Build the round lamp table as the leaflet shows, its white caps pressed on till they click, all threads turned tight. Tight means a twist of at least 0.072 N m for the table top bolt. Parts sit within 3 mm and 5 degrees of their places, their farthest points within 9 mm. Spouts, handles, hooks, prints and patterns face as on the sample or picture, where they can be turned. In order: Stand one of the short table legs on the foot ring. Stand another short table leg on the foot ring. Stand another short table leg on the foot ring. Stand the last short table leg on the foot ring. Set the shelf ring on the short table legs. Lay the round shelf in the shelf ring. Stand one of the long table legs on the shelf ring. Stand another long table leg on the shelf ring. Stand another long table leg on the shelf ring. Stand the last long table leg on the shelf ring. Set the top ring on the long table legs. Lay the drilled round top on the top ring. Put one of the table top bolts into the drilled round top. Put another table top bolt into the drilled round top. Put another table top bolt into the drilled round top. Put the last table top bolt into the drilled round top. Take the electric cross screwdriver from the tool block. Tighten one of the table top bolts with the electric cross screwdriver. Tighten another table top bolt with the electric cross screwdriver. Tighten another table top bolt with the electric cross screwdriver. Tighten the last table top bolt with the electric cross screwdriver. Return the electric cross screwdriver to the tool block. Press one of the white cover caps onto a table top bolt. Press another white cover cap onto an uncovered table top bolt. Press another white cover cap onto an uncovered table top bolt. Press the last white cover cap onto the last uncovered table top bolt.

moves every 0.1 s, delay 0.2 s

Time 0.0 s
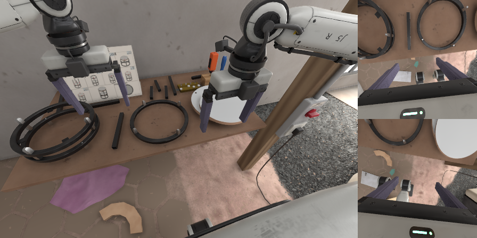C547 R535581315500600500596500528128e608524298 L441574328500600500596500528128e400517266 E483547

hold
R503500501 L497498498
R508500502 L493495495
R517500505 L485490488
R527500508 L476484482
R532500509 L469479476
R532500509 L464476472
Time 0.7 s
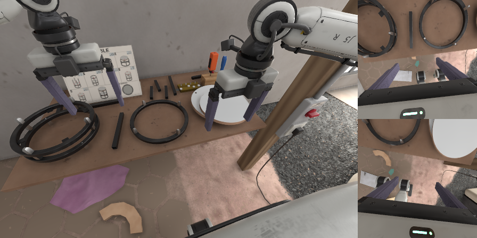C547 R542581317500600500596500528128e613526294 L435570323500600500596500528128e394516261 E483547

R526500508 L461475470e475492468
R517500506 L461475470e478492468
R509500503 L464476473e483490470
R504500501 L469479476e487488472
L476485482e492490479
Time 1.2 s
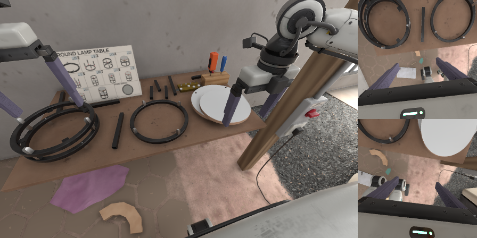C547 R554581321500600500596500528128e620529286 L415557308500600501596500528128e381512244 E483547

L485491489e496494487
L493495494e499495493
L497498498e500498498
hold
hold
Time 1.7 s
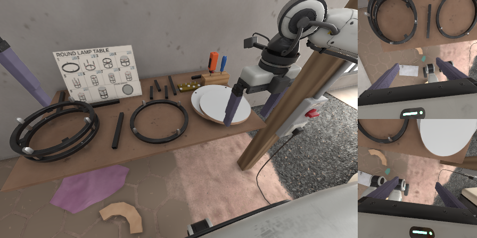C547 R555581321500600500596500528128e620529286 L407552302500600500596500528128e379508237 E483547

hold
hold
B504500502
B513500506
B526500512
L500501501 B538501518
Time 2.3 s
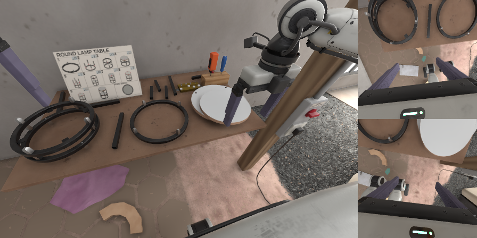C547 R554581321500600500596500528128e619529288 L407552302500600500596500528128e378508238 E483547

B548501523
R499500501 L499501500 B556501527
B561501529
B563502530
B562502530
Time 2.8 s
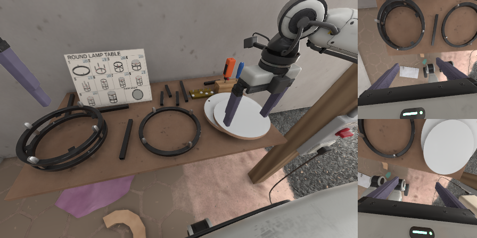C547 R554581321500600500596500528128e618528291 L407552302500600500596500528128e377508239 E483547

B558502528
B552501525
B543501521
B533501516
B521500510
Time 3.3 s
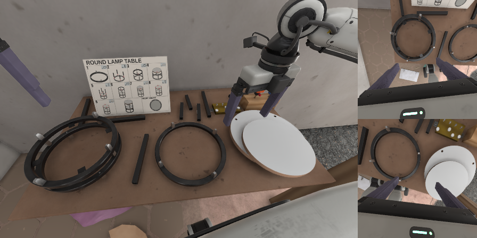C547 R554581321500600500596500528128e618528289 L407552302500600500596500528128e378508237 E483547

hold
hold
L501498499
hold
hold
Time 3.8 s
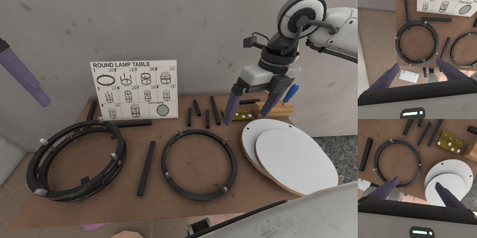C547 R554581321500600500596500528128e619528287 L407552302500600500596500528128e379508237 E483547

hold
R498505505502501500460
R496511512504503500460
R493520522507506499460
R490528531510508499500
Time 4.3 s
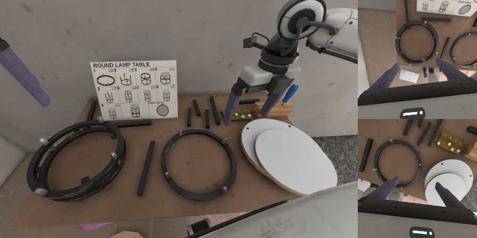C547 R554582323500600502596499527128e619529287 L407552302500600500596500528128e379508237 E483547

R487534539513509500460
R486537543515510501460
R485538544515511501460
R485538544516511502460
R485538544516510503460e482512515
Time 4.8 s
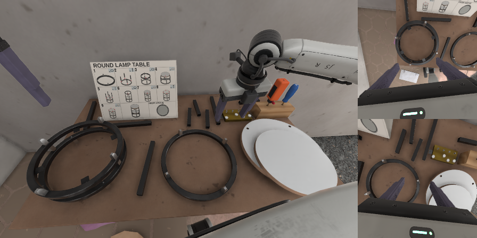C547 R548599341503597522599495510088e612534295 L407552302500600500596500528128e379508237 E483547

R486537543515510503475
R488533537513509503500
R490530529511506502500
R494524519508504501500
R497518511504502501500
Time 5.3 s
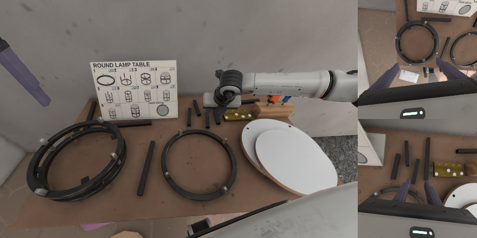C547 R541619363506589545600498491040e602542303 L407552302500600500596500528128e379508237 E483547

R499511505
R500506501
R500503500
hold
hold
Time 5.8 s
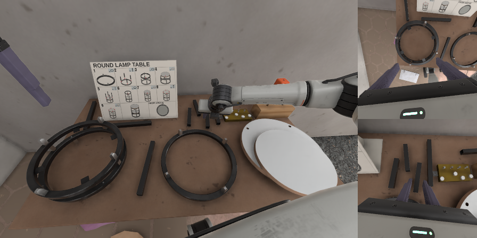C547 R539626367506587549599500488037e600545304 L407552302500600500596500528128e379508237 E483547

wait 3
R500504501
R500510501
R500517502
R500520502
R500519502
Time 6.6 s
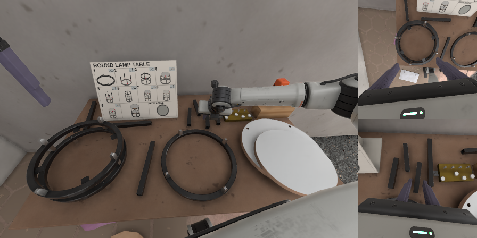C547 R539629368506587550599500488037e599547304 L407552302500600500596500528128e379508237 E483547

R500515501
R500509501
R501505501501501500463
hold
R500501499500500500500
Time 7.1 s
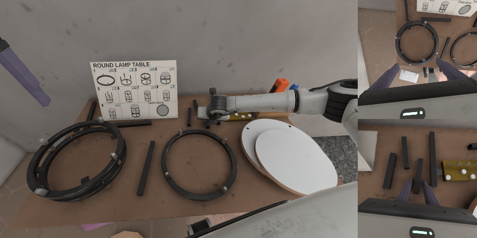C547 R540637369506587550599500488037e598550305 L407552302500600500596500528128e379508237 E483547

hold
R500500500
hold
R500499500
R500496500
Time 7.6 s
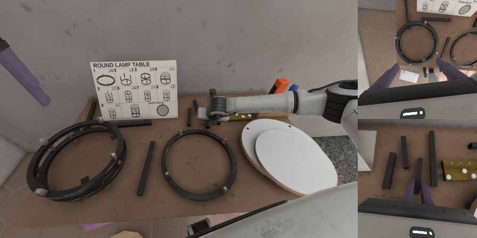C547 R540637369506586550599500488020e598550305 L407552302500600500596500528128e379508237 E483547

R500491500
R500484497499501502500
R500478491497502505500
R500475480493504509500
R500474469490506514500
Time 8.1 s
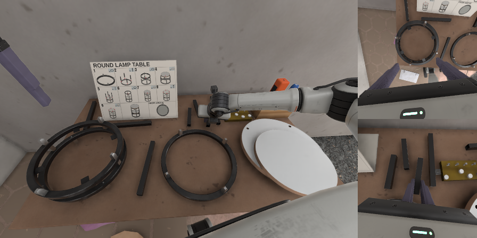C547 R540631367504588548599503486019e601547303 L407552302500600500596500528128e379508237 E483547

R500475459486508518500
R499476452482510521500
R499476449480510521500
R500475449479510520500
R499475449478511520500
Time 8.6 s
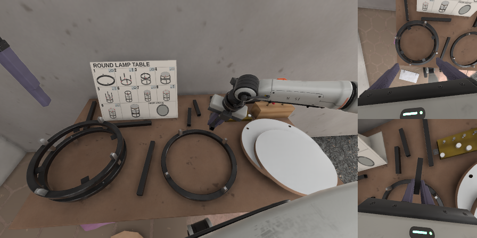C547 R539618344479595524590529467019e617542290 L407552302500600500596500528128e379508237 E483547

R499475448477511519500
R500476448476510517500
R500477448475510516500
R500478448473509515500
R501479448473508514500
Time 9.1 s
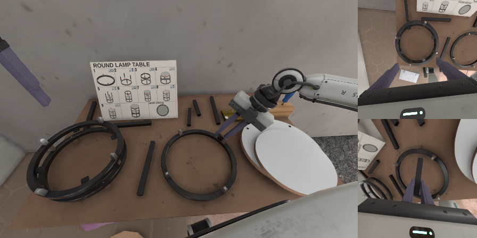C547 R539604316449586492569535436019e629539272 L407552302500600500596500528128e379508237 E483547

R502482448472507512500
R502485449472506511500
R501490455474505510500
R502495463478504508500
R502500474484502505500
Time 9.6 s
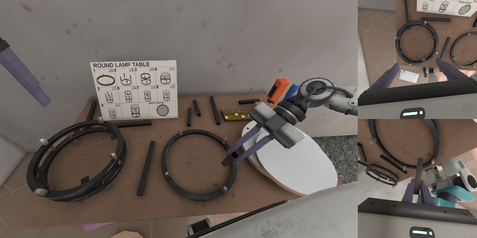C547 R540595290429560463553512416019e634536258 L407552302500600500596500528128e379508237 E483547

R501504485491501502500
R500506493496500501500
R500505498
R500503500
hold
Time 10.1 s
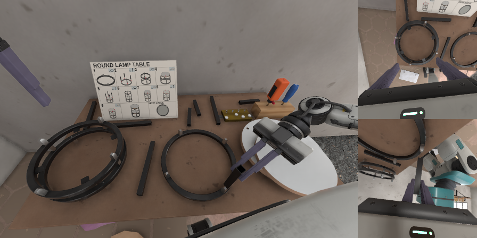C547 R540597282425550456551500414019e634536257 L407552302500600500596500528128e379508237 E483547

hold
hold
R500505501
R501510501
R501515500
R500517500
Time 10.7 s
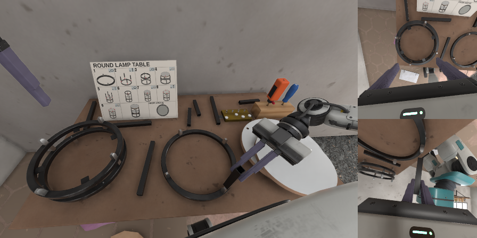C547 R540599282425550456551500414019e634536258 L407552302500600500596500528128e379508237 E483547

R500516500500500499500
R500513500
R500512500
R501512500
R501516500
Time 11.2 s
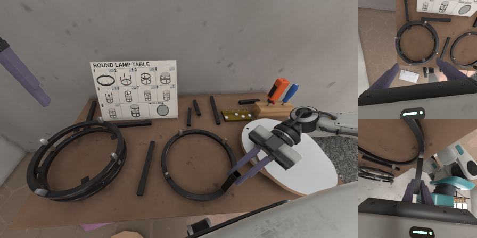C547 R540606282426550456551500414019e633538261 L407552302500600500596500528128e379508237 E483547

R500522500
R500526500
R500526499
R500523499
R500520500
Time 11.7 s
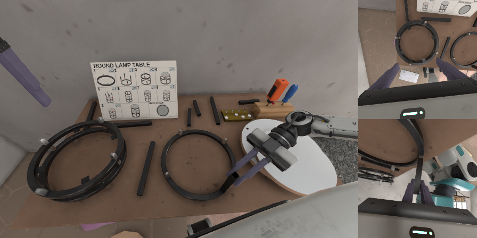C547 R540610282425548455551500414019e633539264 L407552302500600500596500528128e379508237 E483547

hold
hold
hold
R500510500
R500505500501500497521
R500504500
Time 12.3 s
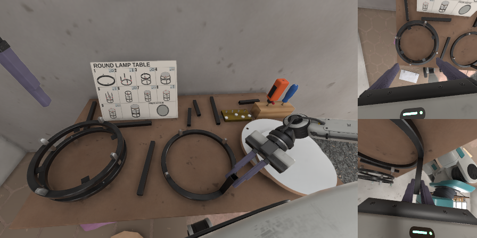C547 R540612282425548455551500414019e632540265 L407552302500600500596500528128e379508237 E483547

R500503500
hold
hold
hold
hold
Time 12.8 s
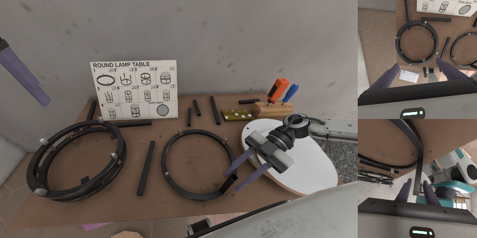C547 R540613282426550455551499414041e632539264 L407551302500600500596500528128e379508237 E483547

R503498502
R506495504
R511491507
R515488510501500500497
R513488517505500499500
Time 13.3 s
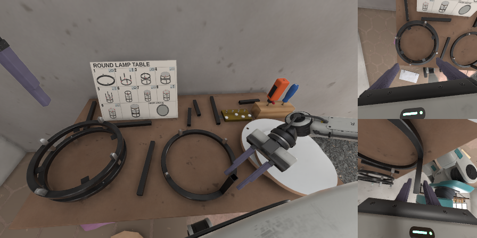C547 R543610284426550455551499414041e633538263 L407551302500600500596500528128e379508237 E483547

R507491524509499498500
R498499532516498496500
R488506539522496494500
R482509544526495491500
R479511548528494490500
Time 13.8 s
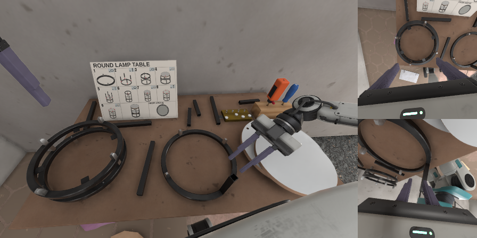C547 R544608298431564466555516418038e632538264 L407552302500600500596500528128e379508237 E483547

R479511548528493489500
R479511548527493488500
R479510549526492486500e480504535
R480510549526491485500e474503538
R481509550525491483500e470505538
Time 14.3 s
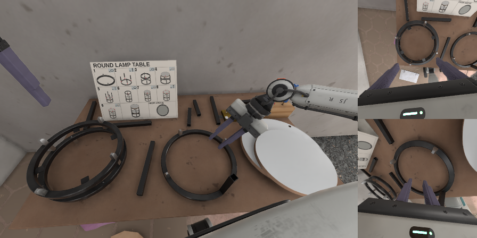C547 R533614324450587496571538441038e624542280 L407551302500600500596500528128e379508237 E483547

R481509549523490482500e464506539
R481509548522490481500e460503538
R482509548521490479500
R482508548519490478500
R483508546518490478500
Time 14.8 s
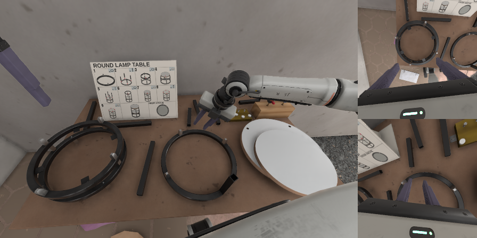C547 R522618351480594529592528473038e604544301 L407552302500600500596500528128e379508237 E483547

R486509539515492480500
R490511530511494484500
R494513519506496489500
R499514510503498494500
R500510504
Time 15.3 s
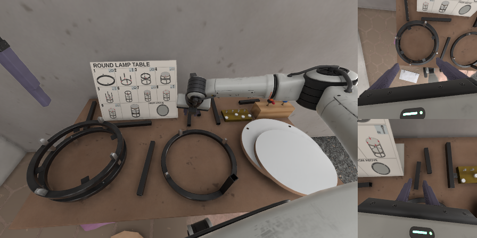C547 R515623370503587549599502490038e581546312 L407552302500600500596500528128e379508237 E483547

R501507501
hold
hold
hold
hold
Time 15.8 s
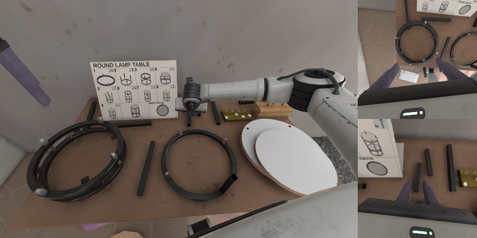C547 R515626371505587550600500491038e580548313 L407552302500600500596500528128e379508237 E483547

hold
hold
hold
R500500499
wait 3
R500505501
R500511501
R500517501
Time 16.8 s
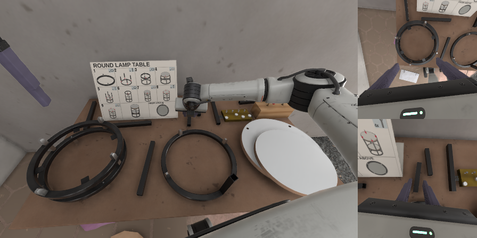C547 R515626371505587550600500491038e580548312 L407552302500600500596500528128e379508237 E483547

R500520502
R500519502
R499515501
R500510501
R500506501500500500463
